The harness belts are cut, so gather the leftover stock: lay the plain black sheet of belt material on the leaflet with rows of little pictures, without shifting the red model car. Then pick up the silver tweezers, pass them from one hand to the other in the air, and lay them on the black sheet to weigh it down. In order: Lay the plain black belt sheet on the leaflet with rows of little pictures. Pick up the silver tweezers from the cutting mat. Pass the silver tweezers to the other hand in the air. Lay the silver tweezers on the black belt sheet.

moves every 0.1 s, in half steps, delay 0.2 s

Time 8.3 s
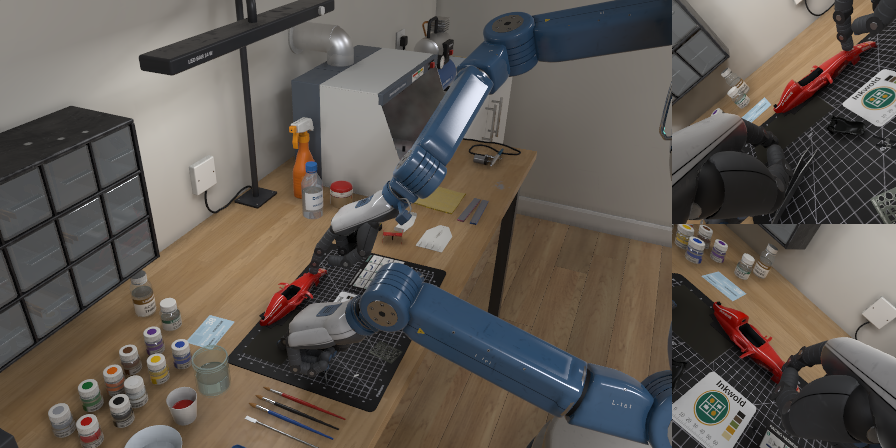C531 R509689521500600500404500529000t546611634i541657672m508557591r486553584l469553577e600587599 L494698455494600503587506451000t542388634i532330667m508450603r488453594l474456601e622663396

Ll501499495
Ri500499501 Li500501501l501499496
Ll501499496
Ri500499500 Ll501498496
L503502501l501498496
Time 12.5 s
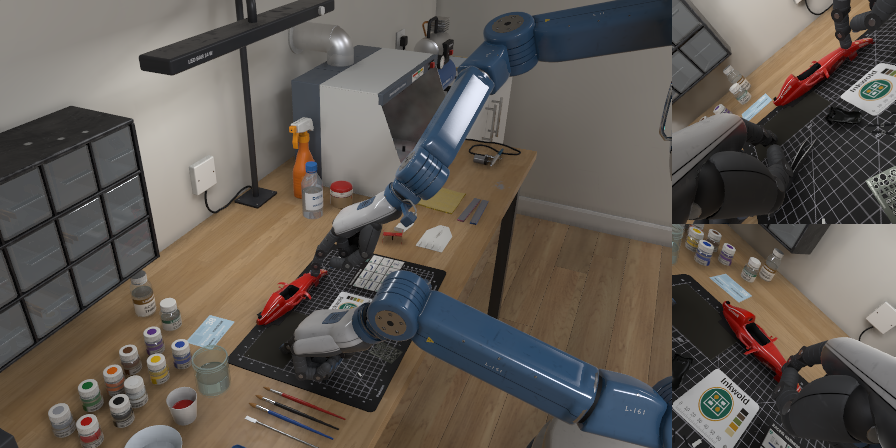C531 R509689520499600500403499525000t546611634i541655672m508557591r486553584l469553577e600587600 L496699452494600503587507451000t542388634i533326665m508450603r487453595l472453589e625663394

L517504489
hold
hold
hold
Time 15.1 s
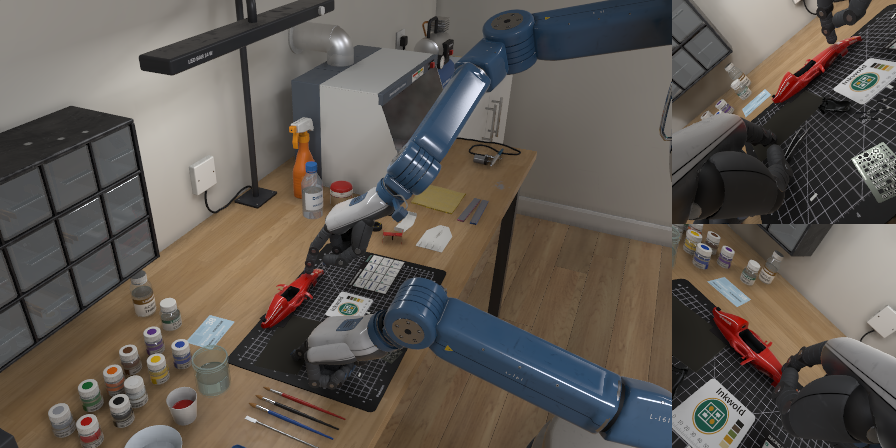C531 R506687520501600500403501525000t546611634i541656672m508557591r486553584l469553577e599585598 L502699448493600504587507451000t542388634i532326665m508450603r487453595l472453589e632663391

R503502501
R503502501
hold
hold
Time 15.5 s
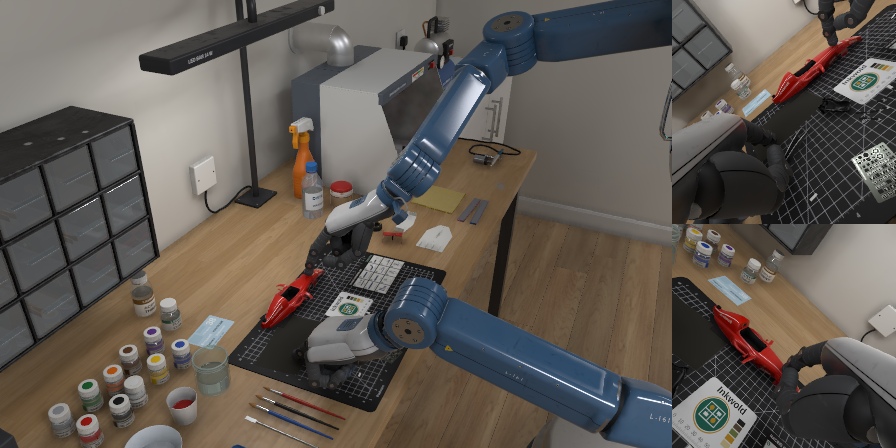C531 R506688520500600500403500525000t546611634i541656672m508557591r486553584l469553577e599586598 L502699448493600504587507451000t542388634i532326665m508450603r487453595l472453589e632663391

hold
hold
R503500501
R503502501
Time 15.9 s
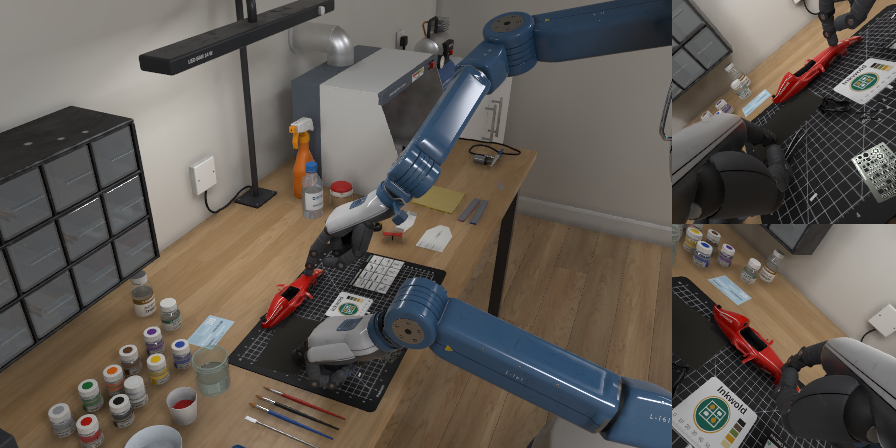C531 R506689520500600500403500525000t546611634i541656672m508557591r486553584l469553577e599586598 L502699448493600504587507451000t542388634i532326665m508450603r487453595l472453589e632663391

hold
hold
L503504498
L501504494
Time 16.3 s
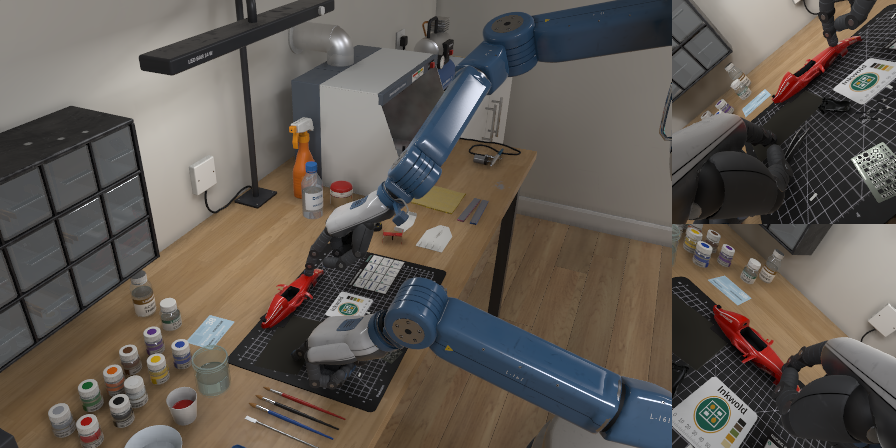C531 R506689520500600500403500525000t546611634i541656672m508557591r486553584l469553577e599587598 L502699448493600504587507451000t542388634i532326665m508450603r487453595l472453589e632663391

R506500501 L500504488
R508500502 L497504485
R510500501 L495504482
R508500502 L495504482
R508500502 L495506482
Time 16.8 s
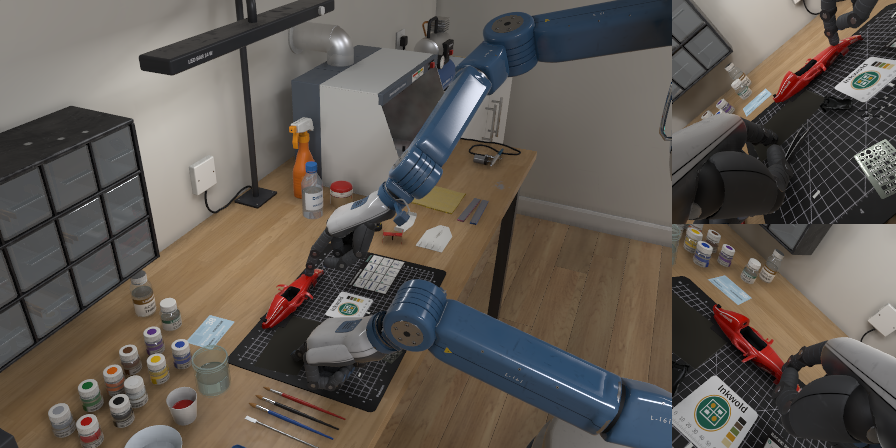C531 R506689520500600500403500525000t546611634i541657672m508557591r486553584l469553577e600587598 L501699447493600504586507450000t542388634i534326665m508450603r487453595l472453589e631662390

L496506483
Li496503502
L500504493
Ri500498501 Li497504502
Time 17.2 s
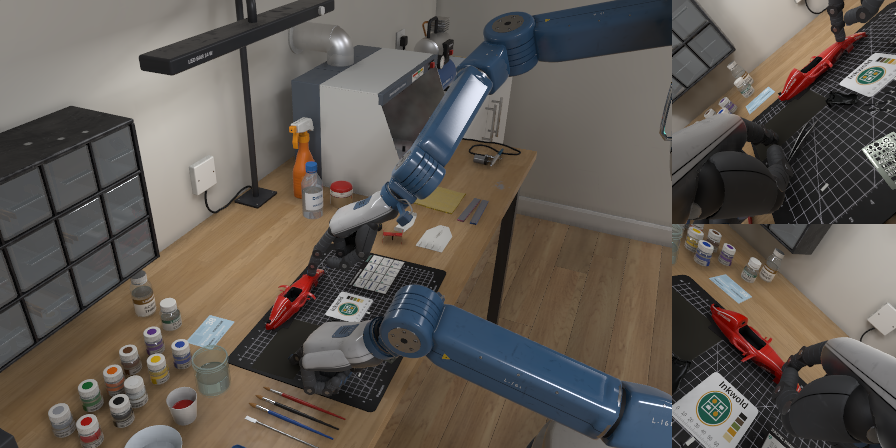C531 R508689520500600500403500525000t546611634i541657672m508557591r486553584l469553577e600587599 L500699443493600504586508450000t542388634i535327665m508450603r487453595l472453589e631661388

Li496506504
Li497506504
L500502500i495510506
L498500501i496509505
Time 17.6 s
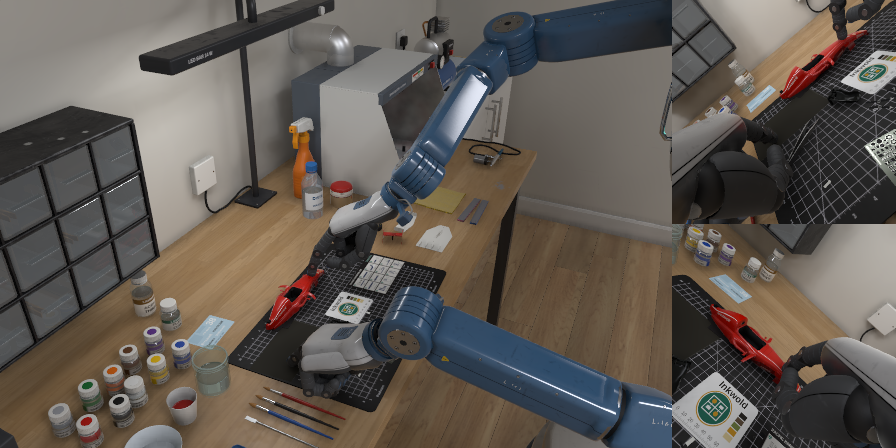C531 R508689520500600500403499525000t546611634i541657672m508557591r486553584l469553577e600587599 L500699443494600504586507450000t542388634i535325664m508450603r487453595l472453589e630661388

Ri499498500 L494494502i495509505
L494492502i495503502
Ri499497500 L492488510497502495500i498501500
L491486523498508497500i501499500
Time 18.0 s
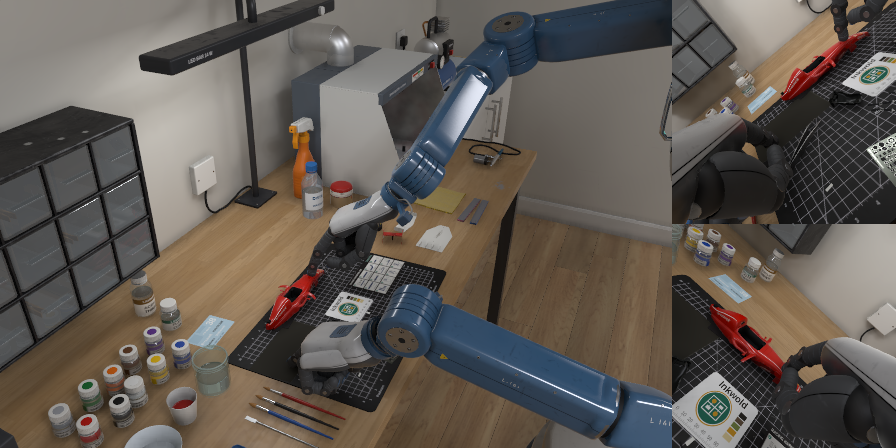C531 R508689520500600500403500525000t546611634i541657672m508557591r486553584l469553577e600587599 L499698443493600504586508450000t542388634i533331668m508450603r487453595l472453589e629661388

Ri500497501 L487484539499516498500i503496498
L482482552499522498500i502496498
Ri500497502 L479486559499526498500e437490517
Ri500496502 L477492560500526500500
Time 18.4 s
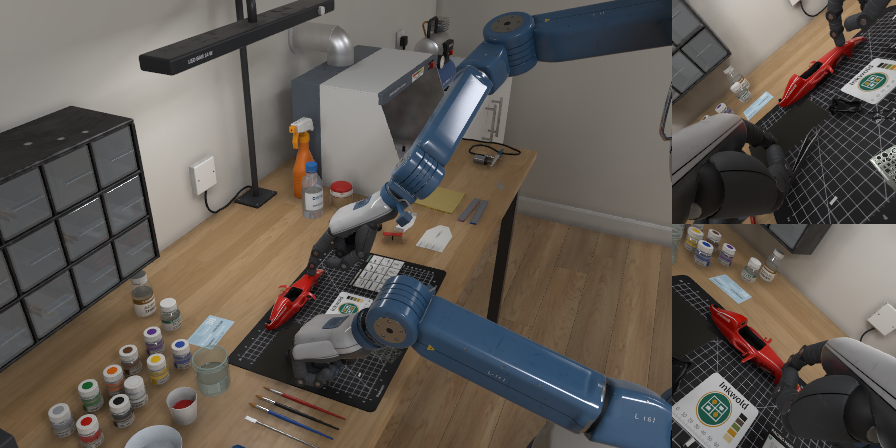C531 R508689520499600500403499525000t546611634i540656671m508557591r486553584l469553577e600587599 L497696447495600503583506445000t542388634i532332668m508450603r487453595l472453589e624660388

Ri500497502 L479502556503522501500
R504500499i500498501 L481502548503516501500
L485502536501510502500
L487500525501506502500
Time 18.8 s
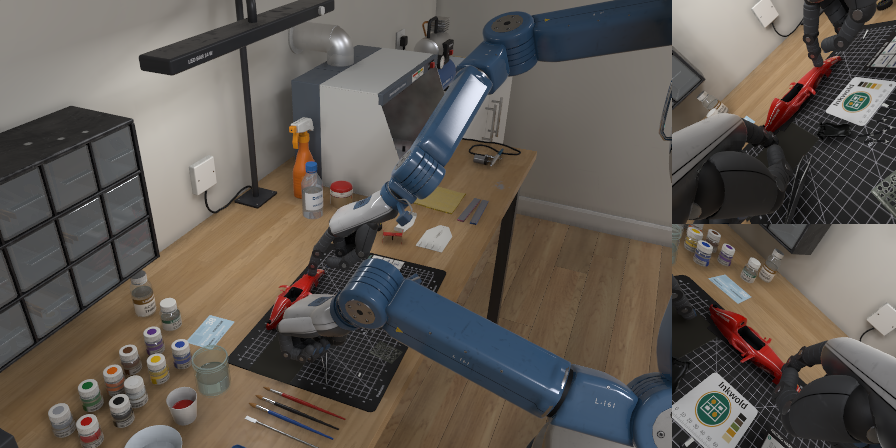C531 R508689520499600500403499525000t546611634i541655672m508557591r486553584l469553577e600587599 L492695457497600502574504432000t542388634i532330667m508450603r487453595l472453589e612658391

L488500515
R506500501 L488498510
L489496509
R507500503i500498500 L491498508i500498499
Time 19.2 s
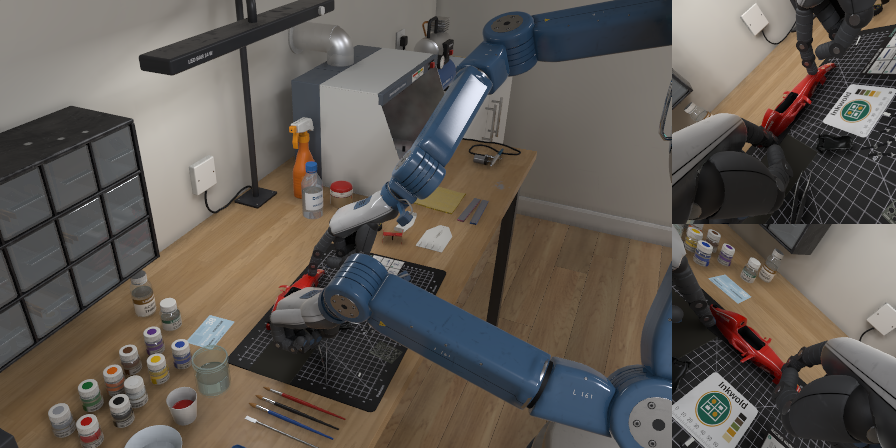C531 R508689520499600500403499525000t546611634i541655673m508557591r486553584l469553577e600587599 L488696464497600503569504427000t542388634i532331667m508450603r487453595l472453589e607658394

L493498507i500495497
R506500501i499499500 L492496505i501494496
R506500501i499499501 L493496504i501494496
Li501494496
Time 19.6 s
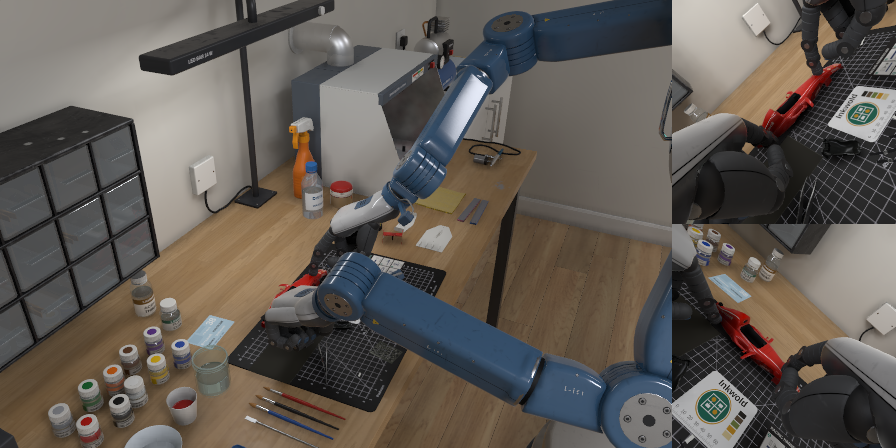C531 R508689521499600500403499525000t546611634i541655672m508557591r486553584l469553577e600587600 L486697466497600503569505428000t542388634i532329667m508450603r487453595l472453589e605657396

hold
Li500494496
hold
L503494501i499499500
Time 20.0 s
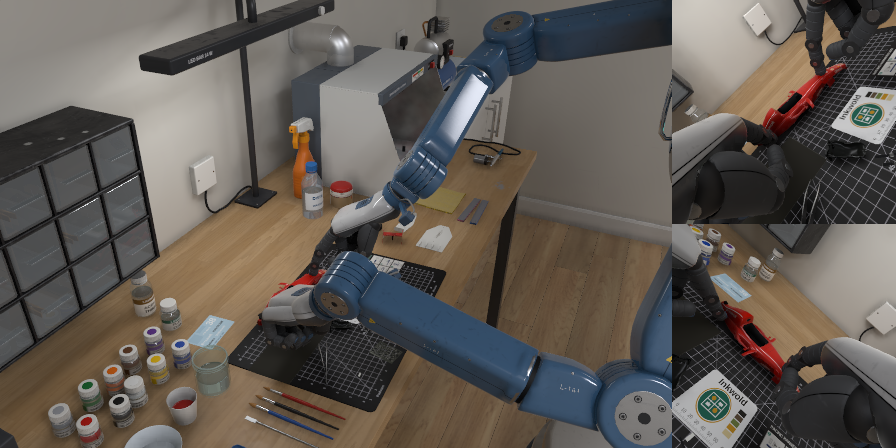C531 R509689521499600500403499525000t546611634i541656672m508557591r486553584l469553577e600587600 L485696466497600504569505428000t542388634i533325664m508450603r487453595l472453589e604657397

L504484495i499505504
L502470489i500507505
L492460491
L477458501
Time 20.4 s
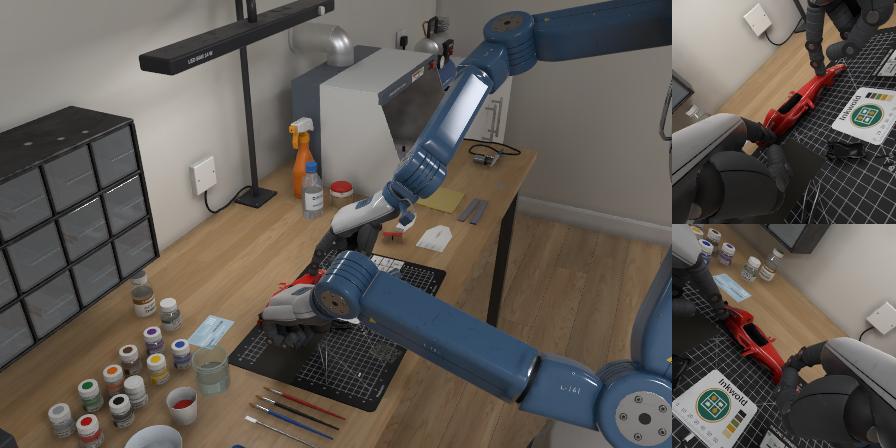C531 R509689521499600500403499525000t546611634i541656672m508557591r486553584l469553577e600587600 L485696466497600504569505428000t542388634i532323663m508450603r487453595l472453589e604657396

Ri500497501 L457470514
L446488523500502500500
L451508524
L467522519
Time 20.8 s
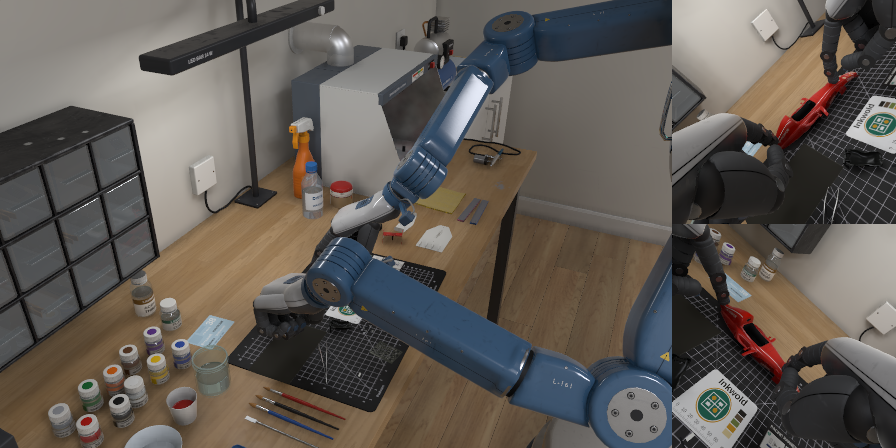C531 R509689521499600500403499525000t546611634i541656672m508557591r486553584l469553577e600587600 L480689466496600504569505428000t542388634i533330667m508450603r487453595l472453589e599655396

L486528511
L499530506e504510521
L507522503
L509516499
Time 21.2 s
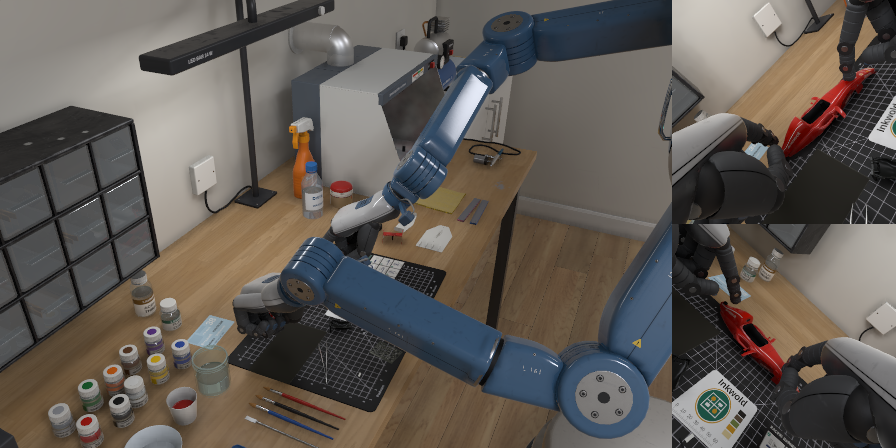C531 R509689521499600500403499525000t546611634i541656672m508557591r486553584l469553577e600587600 L472692469497600503568504427000t542388634i533330667m508450603r487453595l472453589e592653402

L512506497
L514502496
L514498496i499502502
Ri500498500 L512498497i499506504
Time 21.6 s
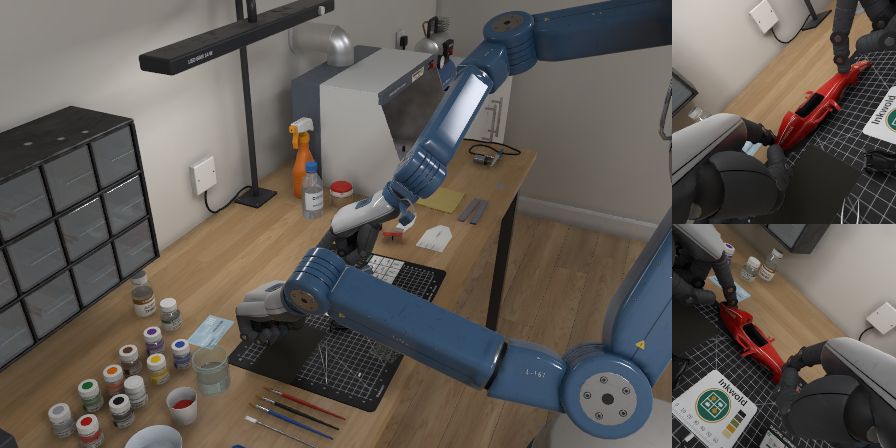C531 R509689521499600500403499525000t546611634i541656672m508557591r486553584l469553577e600586600 L473696469497600504568505427000t542388634i532330667m508450603r487453595l472453589e594655403

L512498497
L509498496
Ri500498501 Li501500500
Ri500497502 Li502495498
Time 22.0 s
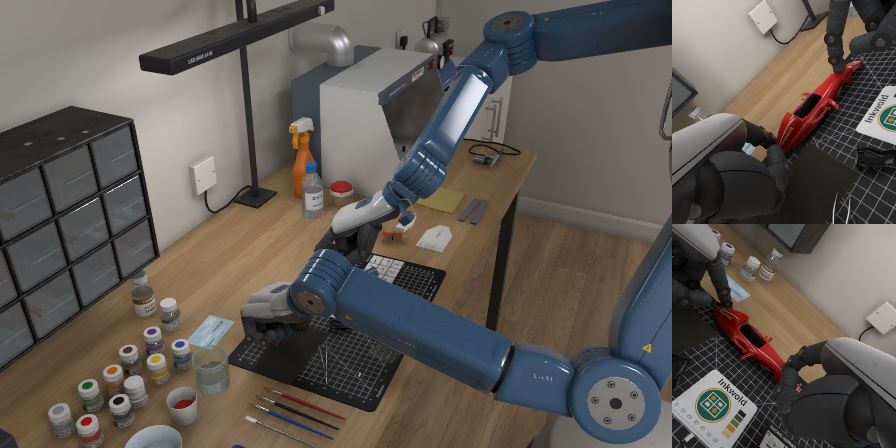C531 R509689521499600500403499525000t546611634i541656672m508557591r486553584l469553577e600587600 L475696468496600504568506427000t542388634i532333669m508450603r487453595l472453589e597656401

L503498501i502492496
Ri500498501
L503496501i499499500
L500490500i499502502
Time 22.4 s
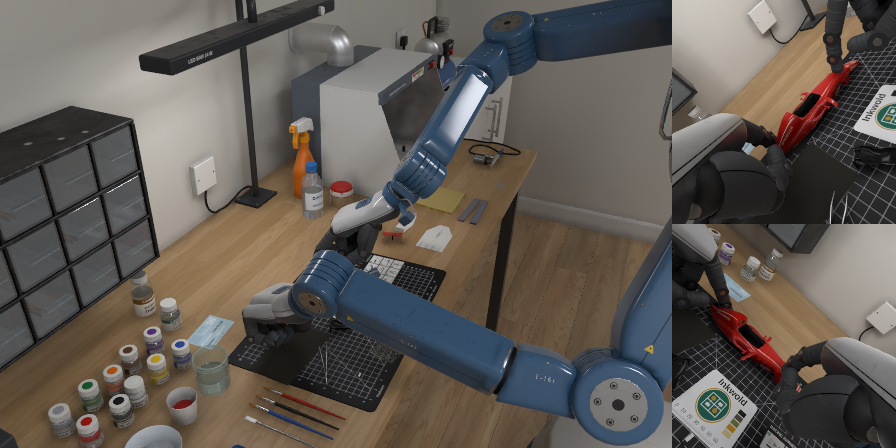C531 R509689521499600500403499525000t546611634i541656673m508557591r486553584l469553577e600587600 L476697468496600504568505427000t542388634i533330667m508450603r487453595l472453589e597656401

L494482502
L492466503
L494450502
L498438497
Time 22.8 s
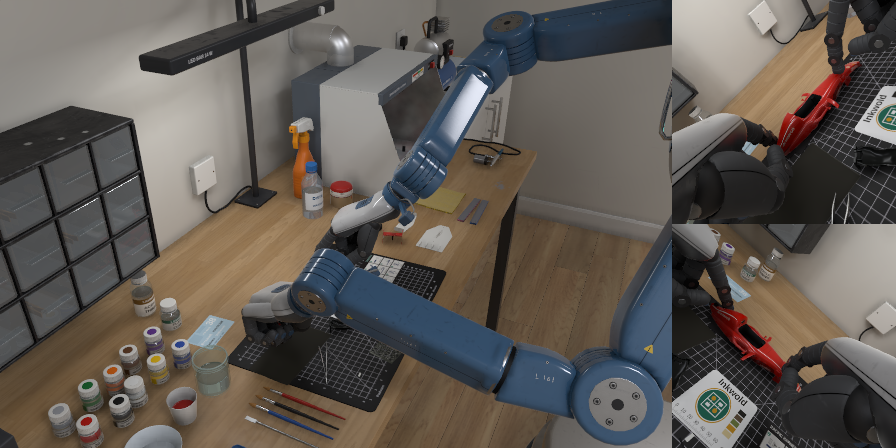C531 R509689521499600500403499525000t546611634i541656673m508557591r486553584l469553577e600587600 L476695468496600504568505427000t542388634i533331667m508450603r487453595l472453589e596655401

L503438493
L506452494
hold
L503492501
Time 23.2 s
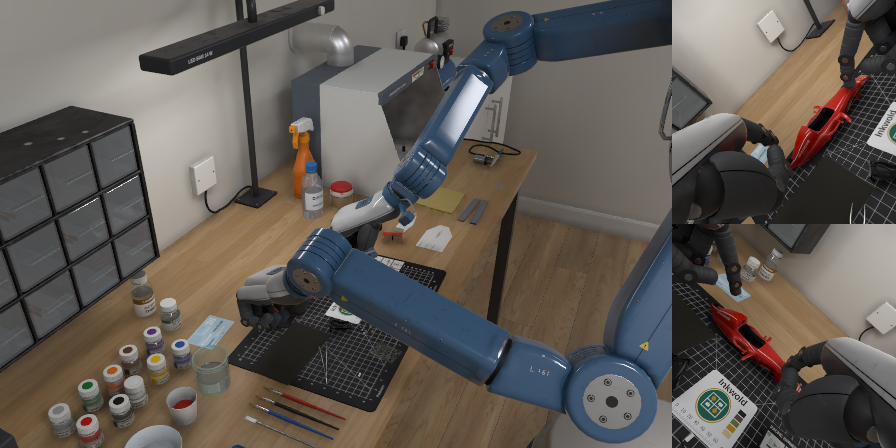C531 R509689521499600500403499525000t546611634i541656672m508557591r486553584l469553577e600587600 L475685467496600504568505427000t542388634i533330667m508450603r487453595l472453589e593653399

hold
hold
Lt496501501i499507504
Lt492521521
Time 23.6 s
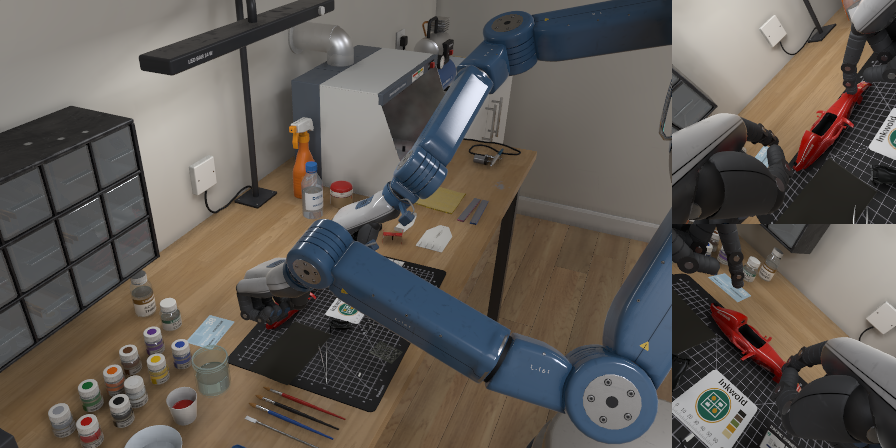C531 R509689521499600500403499525000t546611634i541656672m508557591r486553584l469553577e600587600 L475682467496600504568505427000t542388634i533330667m508450603r487453595l472453589e592652398

Lt491528527i499507504
Lt492526523i499509505
Lt494531519
Ri500499500 Lt496529514
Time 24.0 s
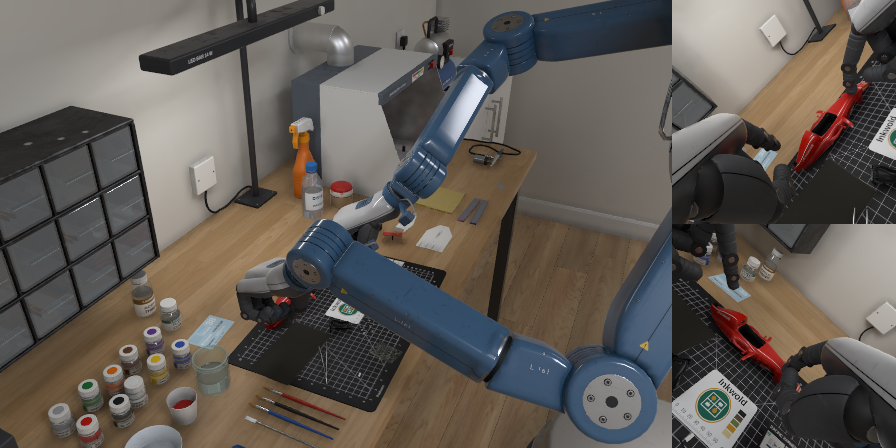C531 R509689521499600500403499525000t546611634i541656672m508557591r486553584l469553577e600587600 L475682467496600504568505427000t534410657i531338672m508450603r487453595l472453589e592652398

Lt497526510
Lt497521506
Lt497518503
Lt497516502
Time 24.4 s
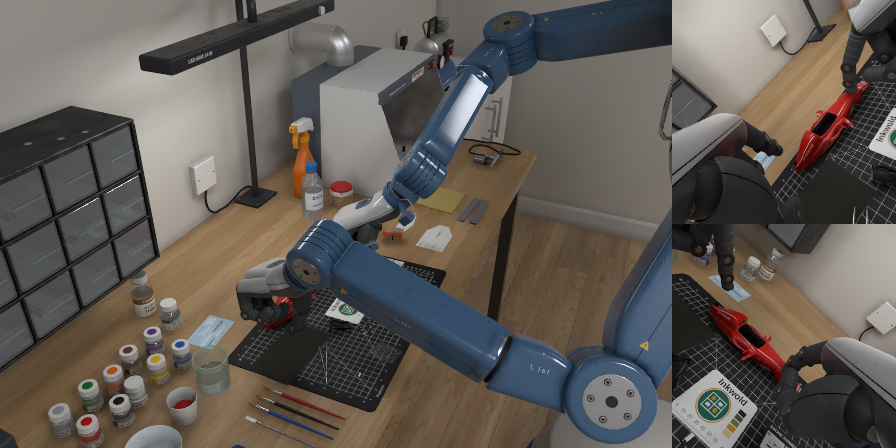C531 R509689521499600500403499525000t546611634i541656672m508557591r486553584l469553577e600587600 L475682467496600504568505427025t528445674i531346675m508450603r487453595l472453589e592652398

Lt497519502
Ri500498501 Lt496525501
Lt497525500
L503498501500504500500t498517499
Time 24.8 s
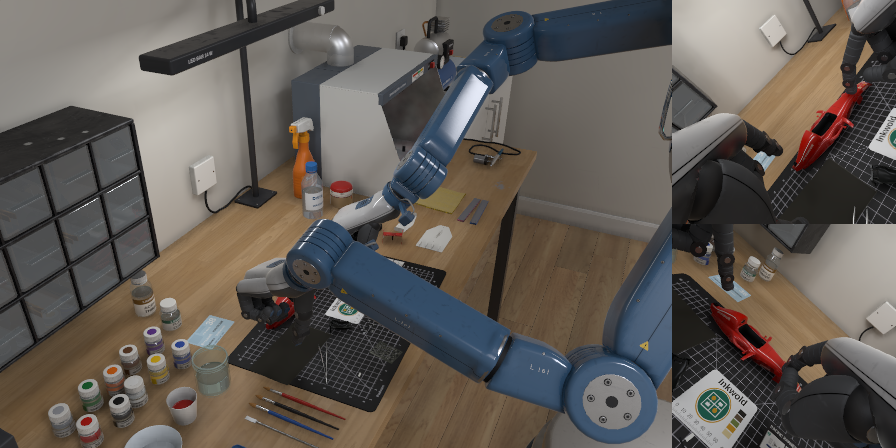C531 R509689521499600500403499525000t546611634i541656672m508557591r486553584l469553577e600587600 L475682467496600504568505427049t524468678i531346675m508450603r487453595l472453589e592652398

L503498501500510500500
L502496499500520500500
L502496499499528498500
L502496499497532499500
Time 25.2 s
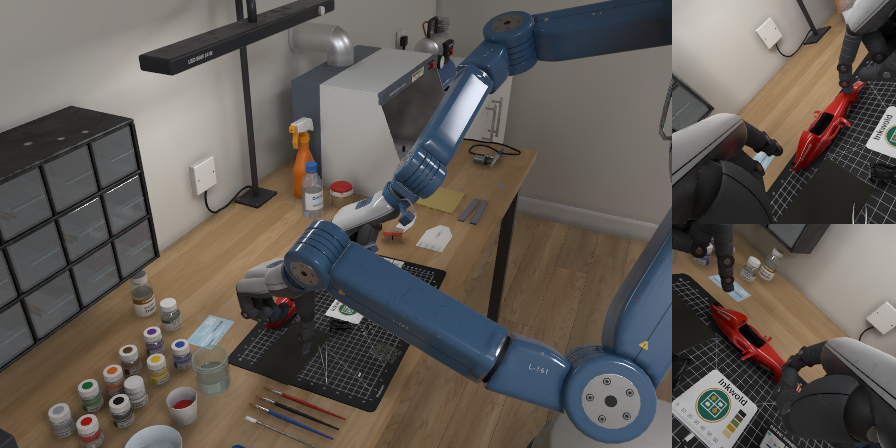C531 R509689521499600500403499525000t546611634i541656672m508557591r486553584l469553577e600587600 L475682467497600504565505424070t522489677i531346675m508450603r487453595l472453589e592651398

L502496499497536499500
L503498498500538500500
L502496499500540500500e461478513
L503498498499540498500
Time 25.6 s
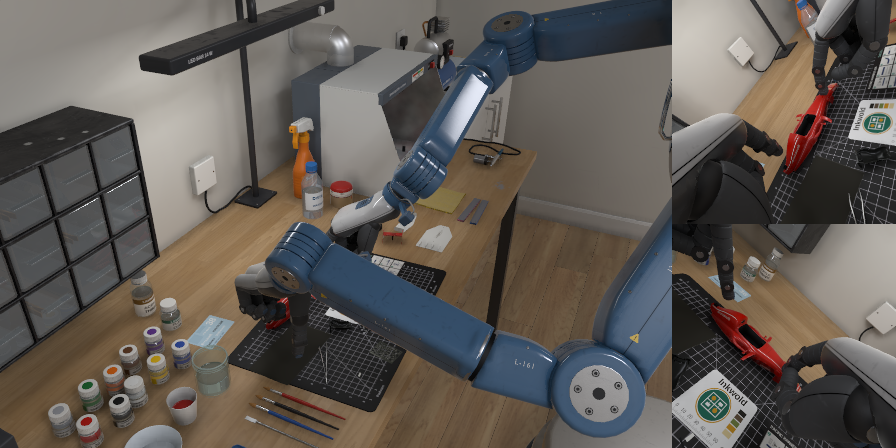C531 R509689521499600500403499525000t546611634i541656672m508557591r486553584l469553577e600587600 L475682467497600502545503411070t522489677i531346675m508450603r487453595l472453589e587647396

L502496499499538498500
L502496499499538498500
L503496501499538498500
L502496499499538498500
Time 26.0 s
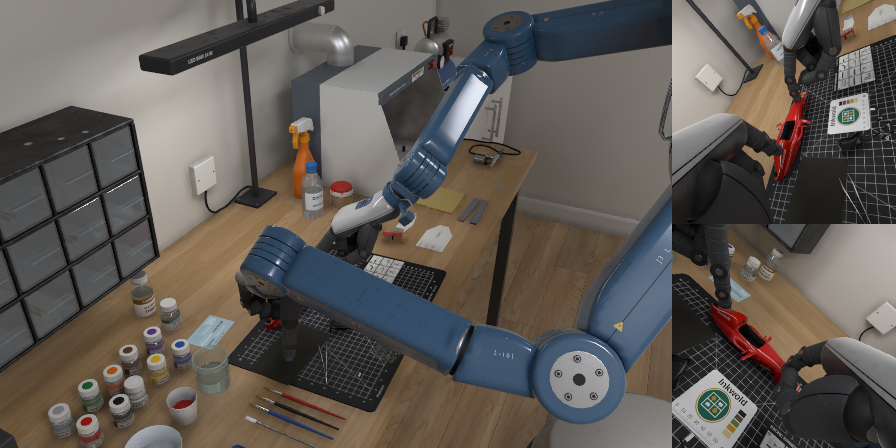C531 R509689521499600500403499525000t546611634i541656672m508557591r486553584l469553577e600587600 L475682466498600502519503402070t522489677i531346675m508450603r487453595l472453589e580642397

L503496498498538497500
Ri501498501 L503496498496540498500
L503496498497540499500
L502496499497538499500
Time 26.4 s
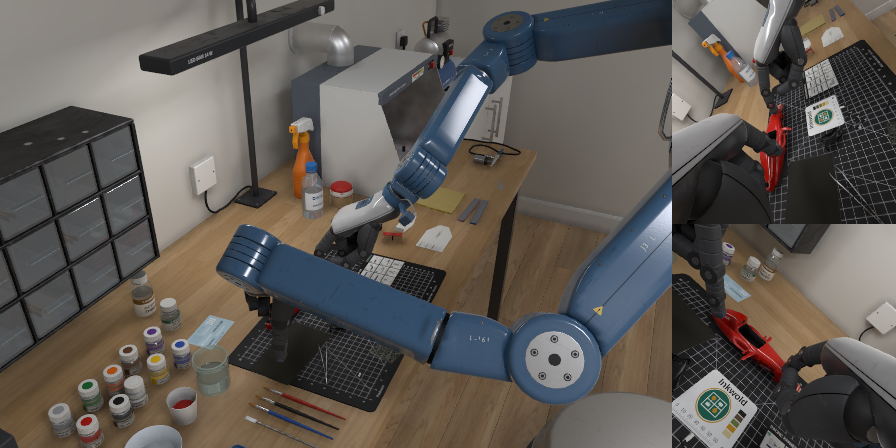C531 R509689521499600500403499525000t546611634i541656672m508557591r486553584l469553577e600587600 L475682466499600502491501400070t522489677i531346675m508450603r487453595l472453589e572637400

L502496499497536499500
L503502501498532497500
Ri500499500 L504512499499524498500
L503522498499516498500
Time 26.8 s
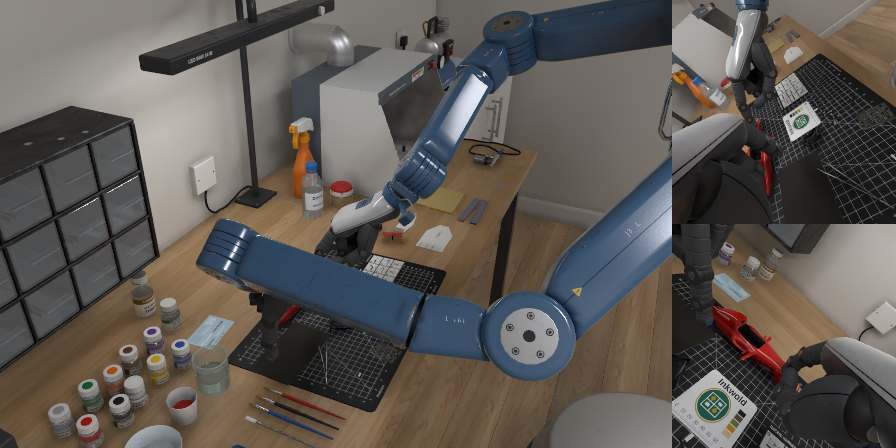C531 R509689521499600500403499525000t546611634i541656673m508557591r486553584l469553577e600586600 L475682465499600500464500407070t522489677i531346675m508450603r487453595l472453589e565632405

L505530497
L504526499
L503512501
hold
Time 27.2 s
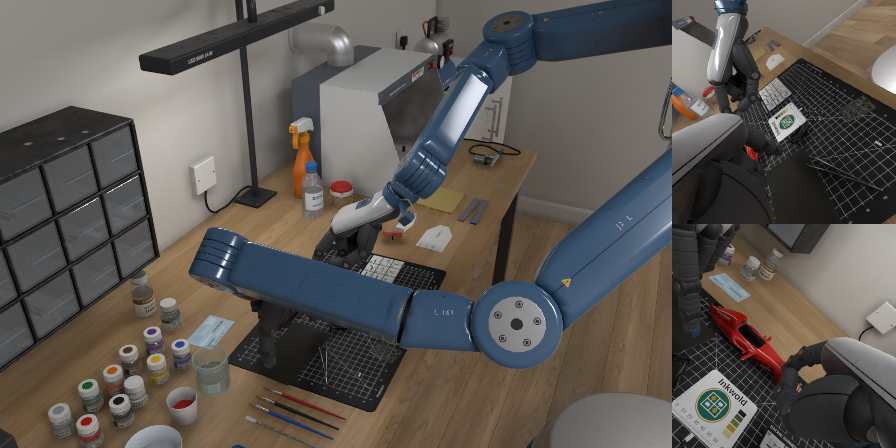C531 R509689521499600500403499525000t546611634i541656672m508557591r486553584l469553577e600586600 L476687465500600500455500411070t522489677i531346675m508450603r487453595l472453589e562630408

L503496501
hold
L503498501
L501506502498500501500
Ri500498501 L501514504
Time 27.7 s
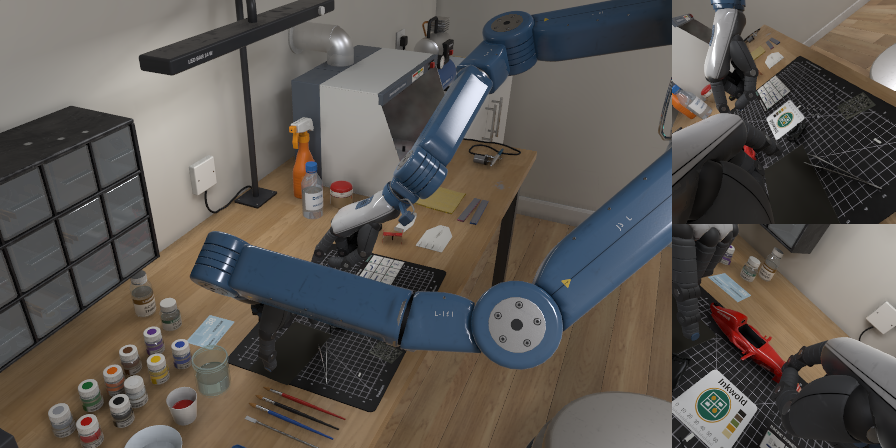C531 R509689521499600500403499525000t546611634i541656672m508557591r486553584l469553577e600586600 L476689465500600500456500410070t522489677i531346675m508450603r487453595l472453589e563631408

L501516504
L501514504
L501512502
L503510501
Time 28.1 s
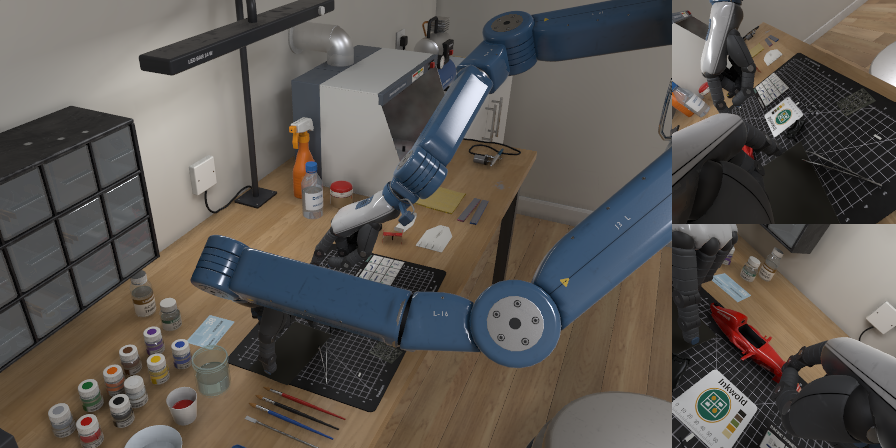C531 R509689521499600500403499525000t546611634i541656672m508557591r486553584l469553577e600586600 L475692465500600499456499410070t522489677i531346675m508450603r487453595l472453589e562631410

hold
L503502501500502500500
Lt499500499
Ri499498500
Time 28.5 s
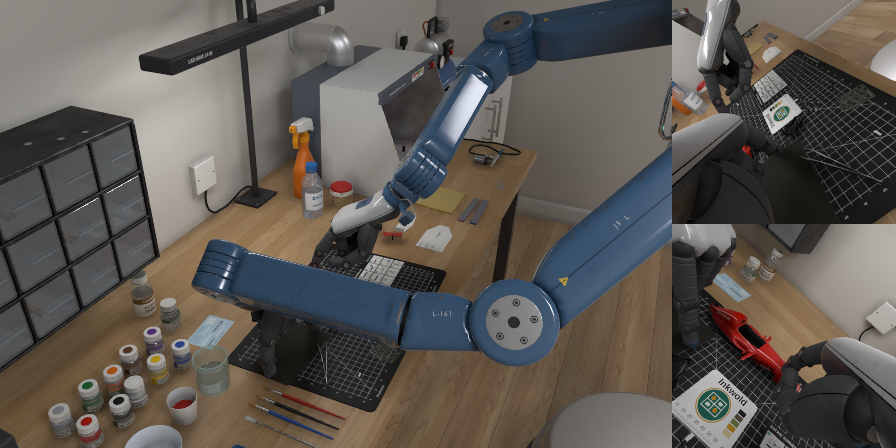C531 R509689521499600500403499525000t546611634i541656672m508557591r486553584l469553577e600586600 L475694465500600499456499410070t522489677i531346675m508450603r487453595l472453589e562631410

hold
Lt497500500
Ri500498501 L503502501
Lt496500501
Lt496499501
Lt498498501
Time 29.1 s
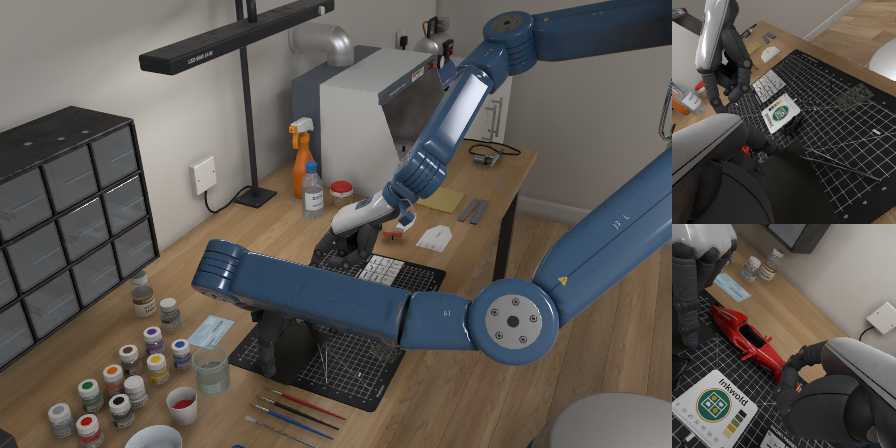C531 R509689521499600500403499525000t546611634i540656672m508557591r486553584l469553577e600587600 L475694465500600498455498411070t521490676i531346675m508450603r487453595l472453589e562631410

hold
Lt499498500
Lt499499499
L503502501503498501500t500500499
Ri500498501 L501502502503496501500t500499499
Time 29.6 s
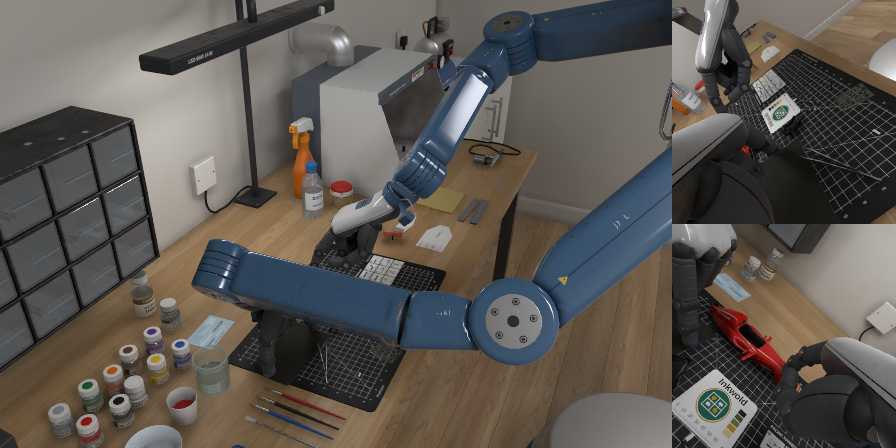C531 R509689521499600500403499525000t546611634i541656672m508557591r486553584l469553577e600587600 L475694465500600498455498411070t521489677i531346675m508450603r487453595l472453589e562631410

L501502502502494499500t501496499
L499500503502494499500
L501500504500494500500
Ri501498501 L502500503500494500500t501499500
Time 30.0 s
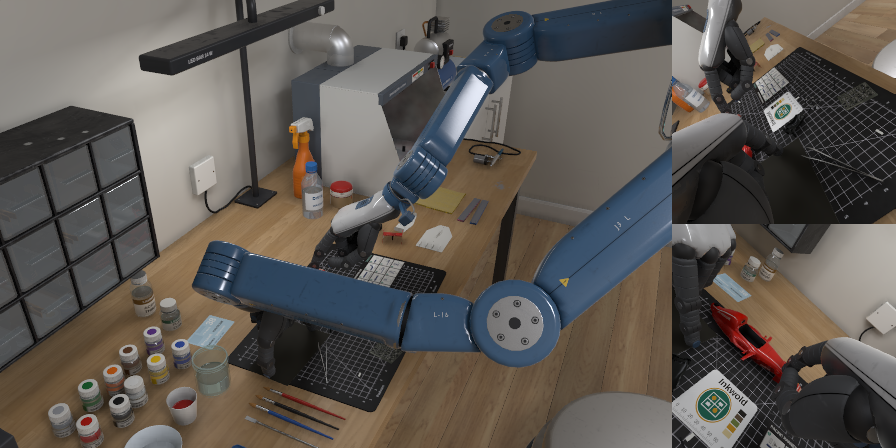C531 R509689521499600500403499525000t546611634i541656672m508557591r486553584l469553577e600587600 L475694465500600499458499409070t521489676i531346675m508450603r487453595l472453589e563632410

L502500503500494500500t501499501
L502500503501494502500t502499502
L501500502t501499502
Lt500499501
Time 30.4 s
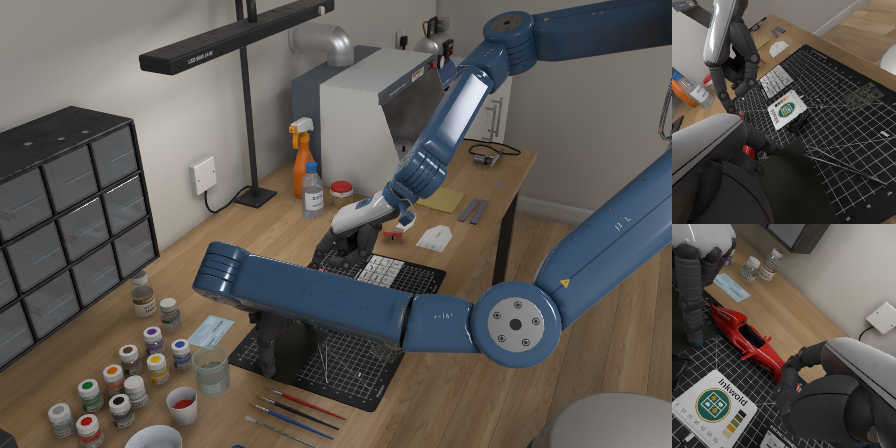C531 R509689521499600500403499525000t546611634i541656673m508557591r486553584l469553577e600587600 L474694466500600499461499408070t521489676i531346675m508450603r487453595l472453589e563632410

hold
Lt498499499
L504502499
Ri500498501 L503502501502498499500t498499499
L503502501502496499500t499499500
Ri500498500 L501502502500496500500
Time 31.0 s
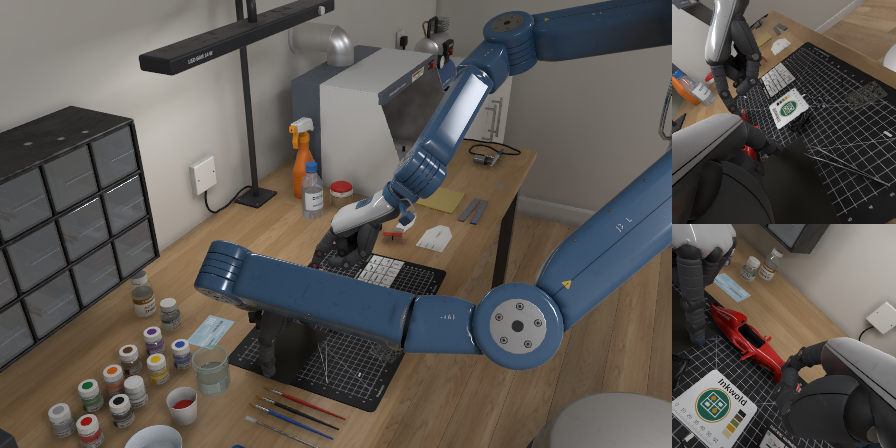C531 R509689521499600500403499525000t546611634i541656673m508557591r486553584l469553577e600587600 L474694466499600499462498407070t521490677i531346675m508450603r487453595l472453589e563632410

Ri500499500 L501502502500496500500
Ri500498500 Lt500500501
L503502501502498499500
hold
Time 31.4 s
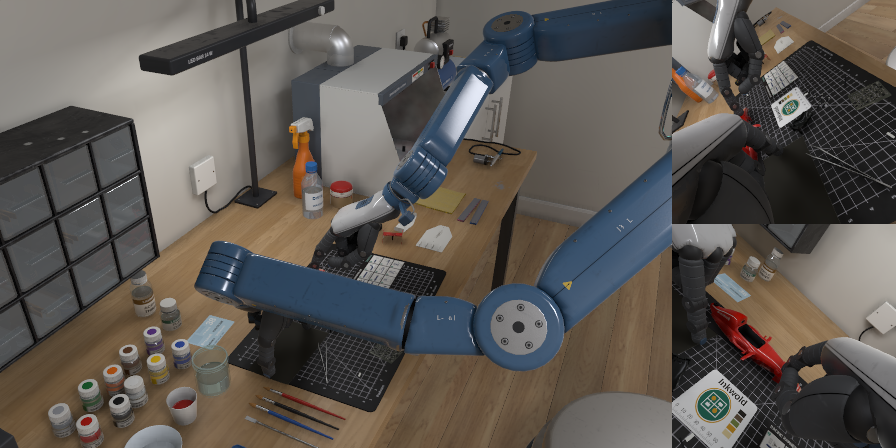C531 R509689521499600500403499525000t546611634i541656672m508557591r486553584l469553577e600587600 L473694466499600499465498406070t521489676i531346675m508450603r487453595l472453589e564633410

Lt500499500
Lt500499499
Lt499502499i499506502
Lt498499500i500505502
Lt499499500i501517505
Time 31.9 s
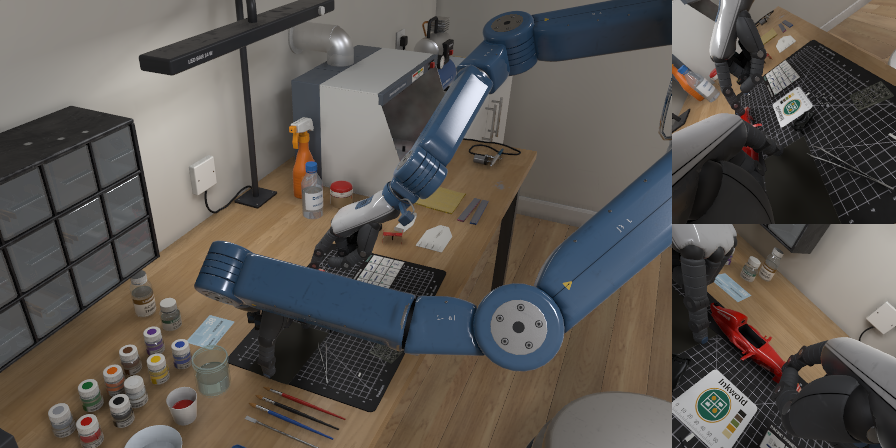C531 R509689521499600500403499525000t546611634i541656672m508557591r486553584l469553577e600587600 L473694466500600499466498406070t521490677i531346675m508450603r487453595l472453589e564633410

Lt500498500i502517505
Ri499498501 Li502517505
Li503518504
Lt500496501i503518504
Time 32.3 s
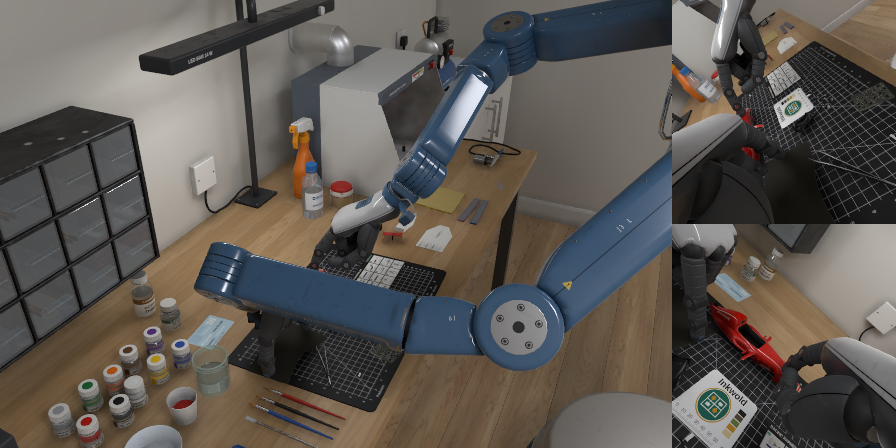C531 R509689521499600500403499525000t546611634i541656672m508557591r486553584l469553577e600587600 L473694466500600500466500406068t521491676i531353677m508450603r487453595l472453589e564633410

hold
Lt500499501
L504510495t500499500
Ri500499501 Lt500500499
